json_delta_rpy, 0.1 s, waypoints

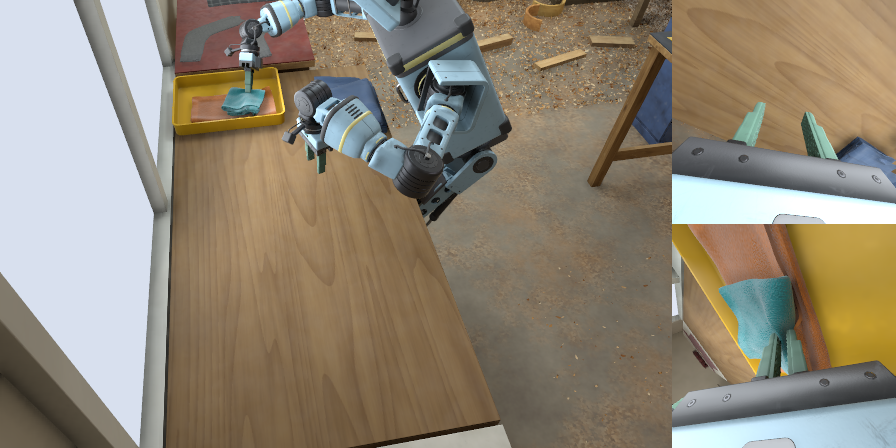R 596 -281 52, 18 63 -76, -22 -73 -65, 9. L 443 330 215, 0 -1 -100, 33 -94 1, 50. Base. Camera 589 1409 1198, -12 -65 -75, -98 18 0

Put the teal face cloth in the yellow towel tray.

{"right": {"position": {"x": -1.1, "y": -5.9, "z": 0.0}, "rotation": {"roll": -0.3, "pitch": 0.1, "yaw": 0.1}, "grip": 0.04}, "left": {"position": {"x": 0.4, "y": 0.0, "z": 0.2}, "rotation": {"roll": 0.2, "pitch": 0.1, "yaw": -0.2}}, "base": {"forward": 0.0, "left": 0.1, "turn_left": 0.0}}
